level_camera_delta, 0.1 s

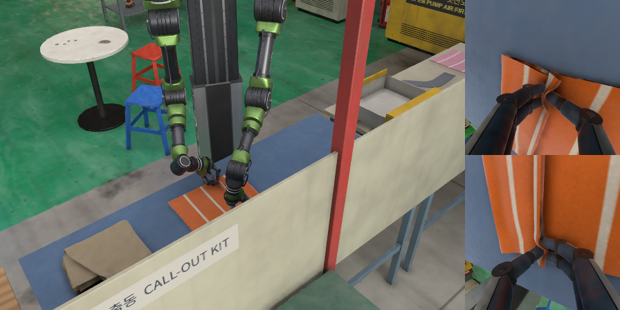R -132 1339 1600, 39 89 24, -72 46 -52, 0, tips 0 -6 145, 12 8 146, -12 9 146. L -4 1339 1410, 33 89 32, -70 46 -55, 0, tips 0 13 143, 12 -3 146, -12 -3 146. Base. Camera 1367, -2 60 80, 100 4 0

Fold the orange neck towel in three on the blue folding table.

R497501497500500500500t500533477i500473485m500475486 L502500501500500500500t500470482i500526484m500524485 B500500500
